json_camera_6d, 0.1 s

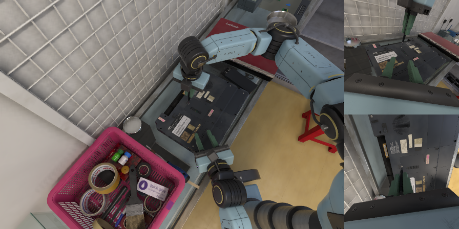R 66 -82 709, 4 43 90, 87 42 -24, 9. L 109 74 656, -22 -67 71, 97 -25 6, 34. Camera 734, -5 -43 -90
{"right": {"position": [0.066, -0.082, 0.709], "rotation": [0.486, -0.799, 0.355, 0.873, 0.425, -0.239], "gripper": 0.009}, "left": {"position": [0.109, 0.074, 0.656], "rotation": [-0.137, -0.695, -0.706, 0.966, -0.252, 0.061], "gripper": 0.034}}

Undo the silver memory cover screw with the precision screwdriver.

{"right": {"position": [0.068, -0.081, 0.713], "rotation": [0.466, -0.808, 0.361, 0.884, 0.406, -0.231], "gripper": 0.000}, "left": {"position": [0.109, 0.074, 0.656], "rotation": [-0.137, -0.695, -0.706, 0.966, -0.252, 0.061], "gripper": 0.034}}
